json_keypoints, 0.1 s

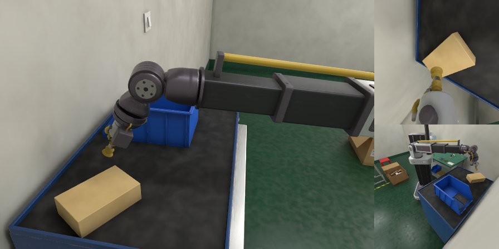R 501 714 131, 27 41 -87, -23 -85 -48, 40. Camera -29 873 510, 71 -50 -50, -56 -83 2
{"arm": {"points": [469.2, 663.9, 235.3, 508.1, 739.1, 145.2, 494.1, 688.2, 116.6]}}

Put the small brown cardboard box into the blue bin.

{"arm": {"points": [447.9, 674.9, 217.3, 481.5, 750.3, 125.2, 472.4, 697.5, 98.2]}}
